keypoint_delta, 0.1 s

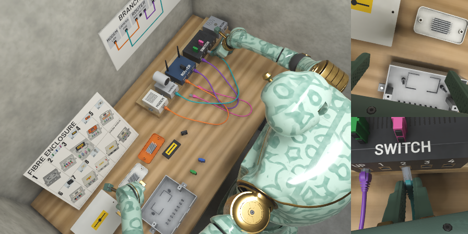R 50 1248 971, -52 80 29, 44 -3 90, 12. L -297 1145 232, -22 96 16, 58 0 81, 110. Base. Camera 1303, -10 89 44, 99 11 0

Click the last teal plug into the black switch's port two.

R483490500530515510522516486 L500500501 B500500500
